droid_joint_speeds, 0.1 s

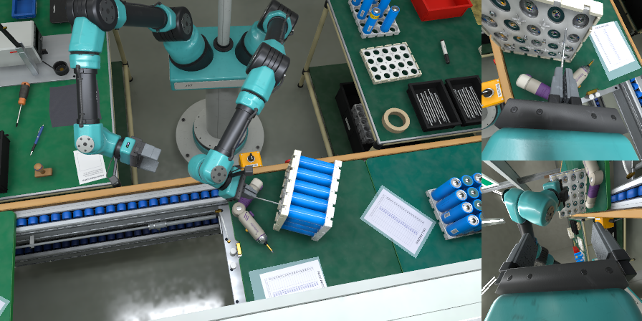R joints 17 30 91 67 70 -33, 630 -279 1074, 36 92 -19, -6 -18 -98, 94. L joints -26 63 54 107 -91 112, 741 19 1008, 29 77 -56, 94 -35 1, 3. Camera 1180 -141 2257, -41 10 -91, 10 99 7

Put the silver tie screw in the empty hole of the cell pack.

[0.00, 0.00, 0.00, 0.00, 0.00, 0.00, 0.00, 0.05, -0.04, 0.04, -0.02, 0.05, -0.01, 1.00]
